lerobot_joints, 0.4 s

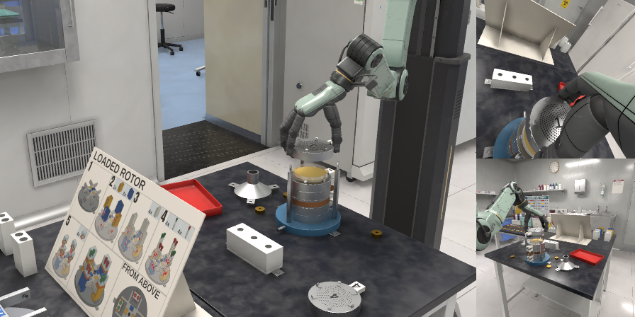R joints -14 7 116 -29 -97 48, 574 37 212, 4 4 -100, 74 -68 0, 99, tips 20 0 149, 27 118 150, 5 119 150, -17 114 146. Torso joints 773. Base. Camera 1739 798 749, -70 -61 -38, -66 76 0
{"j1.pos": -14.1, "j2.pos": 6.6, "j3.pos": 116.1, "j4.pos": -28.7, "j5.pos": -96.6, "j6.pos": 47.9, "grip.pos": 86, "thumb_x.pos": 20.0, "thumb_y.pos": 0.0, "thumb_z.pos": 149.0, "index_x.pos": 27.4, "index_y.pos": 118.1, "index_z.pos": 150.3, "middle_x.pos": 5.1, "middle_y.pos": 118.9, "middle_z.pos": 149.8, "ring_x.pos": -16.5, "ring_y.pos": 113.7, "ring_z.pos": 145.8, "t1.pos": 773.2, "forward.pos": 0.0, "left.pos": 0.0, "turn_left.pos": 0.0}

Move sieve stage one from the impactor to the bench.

{"j1.pos": -21.1, "j2.pos": 15.3, "j3.pos": 106.5, "j4.pos": -31.6, "j5.pos": -99.1, "j6.pos": 53.4, "grip.pos": 73, "thumb_x.pos": 19.0, "thumb_y.pos": 26.0, "thumb_z.pos": 149.0, "index_x.pos": 26.5, "index_y.pos": 104.0, "index_z.pos": 152.4, "middle_x.pos": 5.5, "middle_y.pos": 109.9, "middle_z.pos": 149.9, "ring_x.pos": -16.6, "ring_y.pos": 113.5, "ring_z.pos": 145.8, "t1.pos": 773.2, "forward.pos": 0.0, "left.pos": 0.0, "turn_left.pos": 0.0}
